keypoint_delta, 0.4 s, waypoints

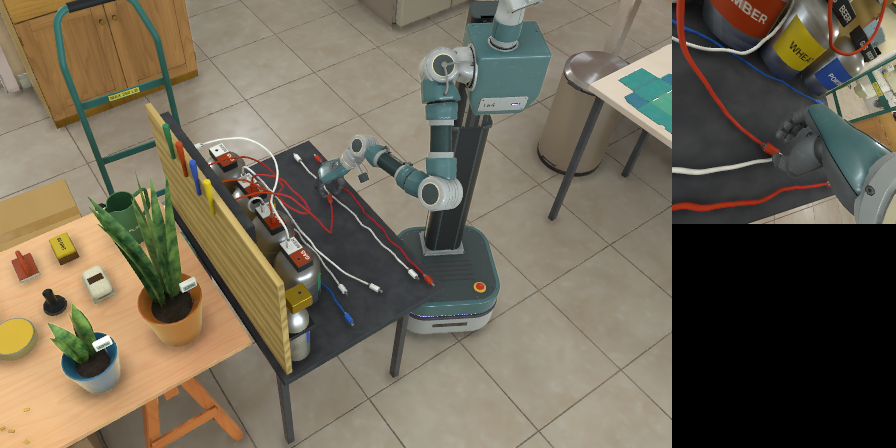R -7 1590 1455, -3 100 9, -99 -1 -16, 22, tips 15 28 124, 24 65 125, 6 65 125, -10 40 66, -21 39 59. Base. Camera 2334, 1 77 64, 100 -1 0

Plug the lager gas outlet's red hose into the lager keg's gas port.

R501520480505501503497501499t500500500m500499500r500500500l500500500 B500500500
